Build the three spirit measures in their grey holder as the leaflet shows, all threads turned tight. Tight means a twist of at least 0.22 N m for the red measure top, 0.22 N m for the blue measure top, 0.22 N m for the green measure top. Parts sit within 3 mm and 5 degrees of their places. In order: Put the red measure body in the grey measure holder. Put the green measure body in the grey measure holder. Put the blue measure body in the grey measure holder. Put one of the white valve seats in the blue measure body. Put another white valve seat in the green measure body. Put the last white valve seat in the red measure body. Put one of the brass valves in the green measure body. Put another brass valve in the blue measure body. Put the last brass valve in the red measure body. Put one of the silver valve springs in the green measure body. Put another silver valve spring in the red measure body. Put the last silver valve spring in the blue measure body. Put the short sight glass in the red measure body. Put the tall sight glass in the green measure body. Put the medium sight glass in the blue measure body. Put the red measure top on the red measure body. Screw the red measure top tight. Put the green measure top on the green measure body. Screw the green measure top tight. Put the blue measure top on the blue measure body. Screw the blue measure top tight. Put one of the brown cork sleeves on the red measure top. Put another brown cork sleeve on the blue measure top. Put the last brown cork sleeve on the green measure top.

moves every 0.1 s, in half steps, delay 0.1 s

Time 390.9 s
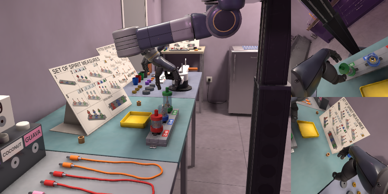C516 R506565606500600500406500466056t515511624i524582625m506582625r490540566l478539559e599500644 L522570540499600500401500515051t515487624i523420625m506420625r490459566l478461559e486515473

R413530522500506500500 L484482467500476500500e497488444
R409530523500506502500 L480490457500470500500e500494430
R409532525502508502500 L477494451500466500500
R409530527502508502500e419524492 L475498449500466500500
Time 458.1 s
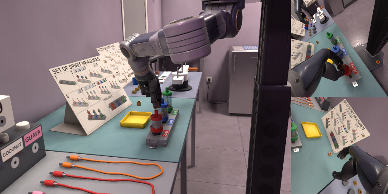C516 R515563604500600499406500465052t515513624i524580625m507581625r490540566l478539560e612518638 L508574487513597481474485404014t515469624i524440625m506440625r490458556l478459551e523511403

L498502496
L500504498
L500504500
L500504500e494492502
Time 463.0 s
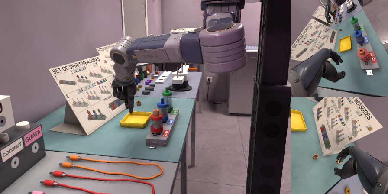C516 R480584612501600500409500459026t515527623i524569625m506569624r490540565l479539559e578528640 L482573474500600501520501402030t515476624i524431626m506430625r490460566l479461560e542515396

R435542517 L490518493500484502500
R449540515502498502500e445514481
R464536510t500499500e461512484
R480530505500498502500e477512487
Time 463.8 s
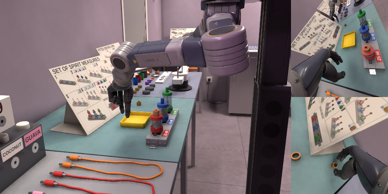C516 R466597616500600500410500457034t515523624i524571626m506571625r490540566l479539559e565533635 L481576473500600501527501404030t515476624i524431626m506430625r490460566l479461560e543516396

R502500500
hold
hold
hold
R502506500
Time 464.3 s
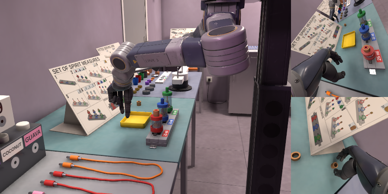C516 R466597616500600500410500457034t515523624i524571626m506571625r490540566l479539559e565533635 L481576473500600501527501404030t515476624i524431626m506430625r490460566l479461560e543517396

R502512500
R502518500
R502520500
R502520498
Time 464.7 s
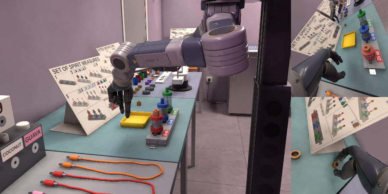C516 R466601616500600500410500457034t515523624i524571626m506571625r490540566l479539559e565535633 L481576473500600501527501404030t515476624i524431626m506430625r490460566l479461560e543517396

R502518500500502500500
R502514500
R502508498
hold
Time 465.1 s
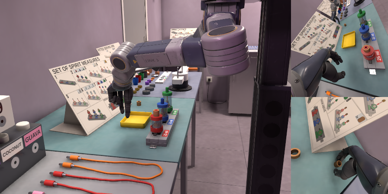C516 R466605616500600500409500458034t515523624i524571626m506571625r490540566l479539559e565537632 L481576473500600501527501404030t515476624i524431626m506430625r490460566l479461560e543517396

R502500500
Rt500504500i500495500m500496500
Ri500494500
Rt500504500i500494500m500495500
Rt500504500i500494500m500495500
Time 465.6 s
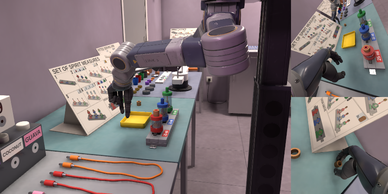C516 R466605616500600500409500458026t515526624i524567626m506568625r490540566l479539559e565537632 L481576473500600501527501404030t515476624i524431626m506430625r490460566l479461560e543517396

Ri500494500m500495500
Rt500504500i500494500m500495500
Rt500504500i500494500m500495500
Rt500499500i500494499m500495500
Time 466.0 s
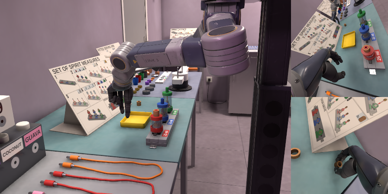C516 R466605616500600500409500458018t515529624i524561626m506563625r490540566l479539559e565537632 L481576473500600501527501404030t515476624i524431626m506430625r490460566l479461560e543517396

Rt500503499i500497499m500499499
Rt501510497i499496498m500497498r500500498l500500498
Rt502518495i499496498m500496497r500500497l501500497
Ri499494497m500494497
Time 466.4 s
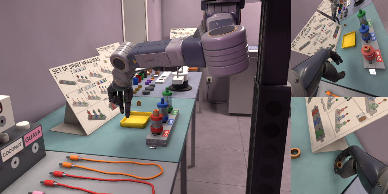C516 R466605616500600500409500458015t515529624i524558625m506561625r490540565l479539559e565537632 L481576473500600501527501404030t515476624i524431626m506430625r490460566l479461560e543517396

Ri498493498m500493497r500500497l501501497
R502494500i498492497m500492497r500500497
R502486500l500500498
R502478500r500500497l500500498
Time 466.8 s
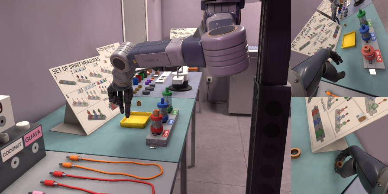C516 R466605616500600500409500458014t515531624i524558625m506562625r490540562l479540555e565537632 L481576473500600501527501404030t515476624i524431626m506430625r490460566l479461560e543517396

R502472500
R502472500r500501497l500501498
R502476500e498484508
R502486500
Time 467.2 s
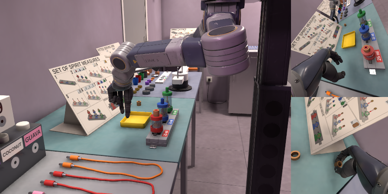C516 R466599616500600500409500458014t515531624i524558625m506561625r490540558l479540553e565534634 L481576473500600501527501404030t515476624i524431626m506430625r490460566l479461560e543517396

Rr500501498l500501498
hold
hold
R518488495500498500500r499502499l500501500
R534478490
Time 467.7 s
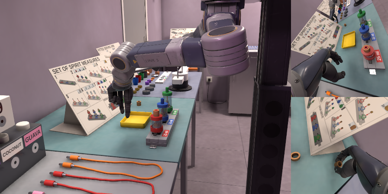C516 R467597616500600500409500458014t515531624i524558625m506561625r490542556l478541551e566533635 L481576473500600501527501404030t515476624i524431626m506430625r490460566l479461560e543517396

R549472481
R561470471500498500500e549484518
R562470455500496500500
R557470441
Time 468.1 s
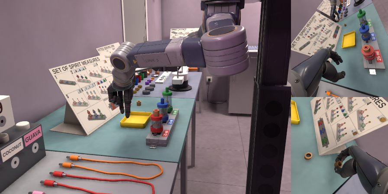C516 R476592612500600500410500457014t515531624i524558625m506561625r490543556l478542551e575531638 L481576473500600501527501404030t515476624i524431626m506430625r490460566l479461560e543517396

R550472429500496498500
R544474418500494498500
R537476410500494496500e490486505
R531476408498494494500
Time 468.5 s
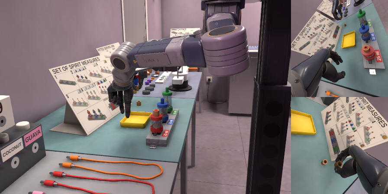C516 R488585594500600501412501453014t515531624i524558625m506561625r490543556l478542551e580528640 L481576473500600501527501404030t515476624i524431626m506430625r490460566l479461560e543517396

R529478406500494494500
R529480406500494494500
R529480406500492492500
R529478406500490492500e435492487
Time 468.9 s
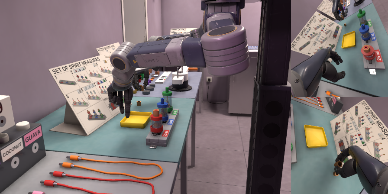C516 R494581576504600501414504450014t515531624i524558625m506561625r490543556l478542551e574528639 L481576473500600501527501404030t515476624i524431626m506430625r490460566l479461560e543517396

R531478408500488492500
R533478408499486490500
R533476408499484490500
R533476408498484492500
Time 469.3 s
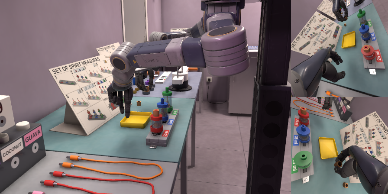C516 R500577555511599501419510442014t515531624i524558625m506561625r490543556l478542551e559527635 L481576473500600501527501404030t515476624i524431626m506430625r490460566l479461560e543517396

R533478408498482492500e424492458
R531478408495478490500e423488452
R529478410496478492500
R530482412496478494500
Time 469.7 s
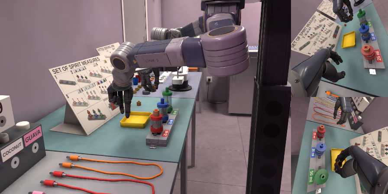C516 R508571532518598502431514429014t515531624i524558625m506561625r490543556l478542551e538525623 L481576473500600501527501404030t515476624i524431626m506430625r490460566l479461560e543517396

R528486422496480494500
R523492437496482494500
R516502455496486496500
R513510471498492498500
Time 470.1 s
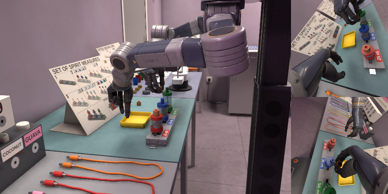C516 R513569515522597502443515419014t515531624i524558625m506561625r490543556l478542551e529526612 L481576473500600501527501404030t515476624i524431626m506430625r490460566l479461560e543517396

R507512488498496500500e493498488
R504510498
R502506502
R502504502
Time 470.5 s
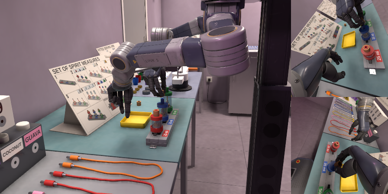C516 R514571512523597502445515418014t515531624i524558625m506561625r490543556l478542551e528526611 L481576473500600501527501404030t515476624i524431626m506430625r490460566l479461560e543517396

R502502502
hold
R502500502
Rt501515496i499493498
hold
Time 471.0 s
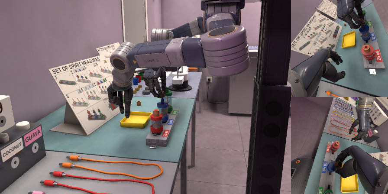C516 R514572512522597502445514418014t515531624i524558625m506561625r490543556l478542551e528527611 L481576473500600501527501404030t515476624i524431626m506430625r490460566l479461560e543517396

hold
R502500500
R500504498
R500506498
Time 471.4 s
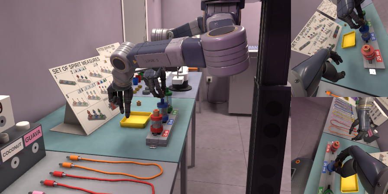C516 R514572512522597502445514418014t515531624i525558625m507562625r490543556l478542551e528527611 L481576473500600501527501404030t515476624i524431626m506430625r490460566l479461560e543517396

R502504500
R504502502
hold
R504500502
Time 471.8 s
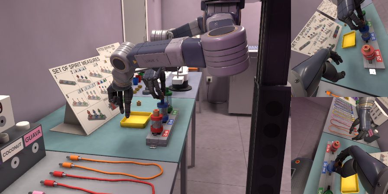C516 R514573512522597502445514418014t515531624i525558625m507562625r490543556l478542551e528527610 L481576473500600501527501404030t515476624i524431626m506430625r490460566l479461560e543517396

R506500502
R506500502
R506500502500500504500
R506502502498500508500
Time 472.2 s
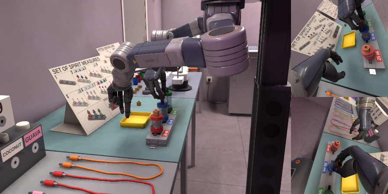C516 R514573512522597502445514418014t515531624i525558625m507562625r490543556l478542551e529528610 L481576473500600501527501404030t515476624i524431626m506430625r490460566l479461560e543517396

R506502502499500512500
R506502504499500514500
R506504502497500516500
R506506502497500518500
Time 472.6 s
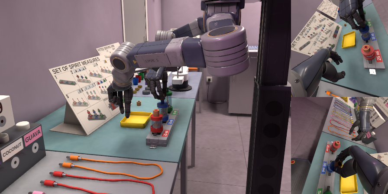C516 R515574512514599501444509418014t515531624i525558625m507562625r490543556l478542551e530528612 L481576473500600501527501404030t515476624i524431626m506430625r490460566l479461560e543517396

R506508502497500518500
R504508502499500514500
R504508502498500508500
R504510502498500504500
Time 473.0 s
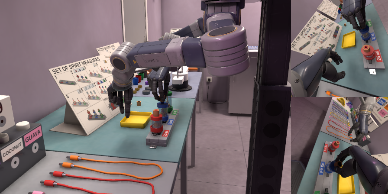C516 R515576512501600499443500418014t515531624i525558625m507561625r490543556l478542551e533532613 L481576473500600501527501404030t515476624i524431626m506430625r490460566l479461560e543517396

R504510502
R502508502
R502506502
Rt501507498i499496499m500496499
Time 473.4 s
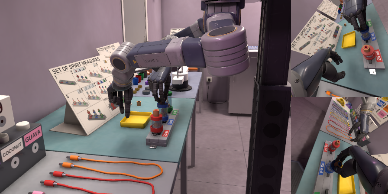C516 R515578512500600499443499418014t515531624i525558625m507562625r490543556l478542551e534533613 L481576473500600501527501404030t515476624i524431626m506430625r490460566l479461560e543517396

Rt501500500i500499500m500499500
R502500500t500498500i500501500m500501500
Rt500497500i500503500m500503500
Rt500497500i500504500m500504500
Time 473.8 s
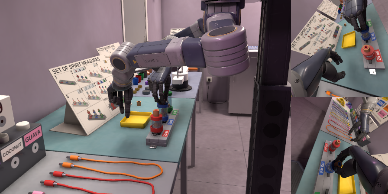C516 R515578512500600499443499418017t516529624i525559626m507562625r490543556l478542551e534533613 L481576473500600501527501404030t515476624i524431626m506430625r490460566l479461560e543517396

Rt500494500i500510500m500507500r500499502l500499501
Rt500496500i499508500m500505500r501497503l501498505
Rt500498500r500499505l500499503
Rr500499503l501498505
